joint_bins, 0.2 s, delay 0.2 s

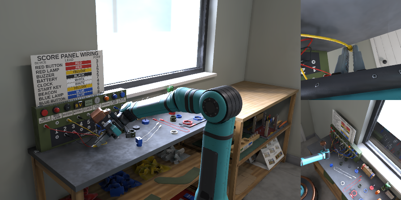R joints -4 -7 119 56 65 -99, 591 209 928, 14 76 -63, -98 19 1, 10. Camera -524 739 1508, 76 -58 -28, -61 -80 1

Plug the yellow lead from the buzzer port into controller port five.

128 122 130 125 108 151 0
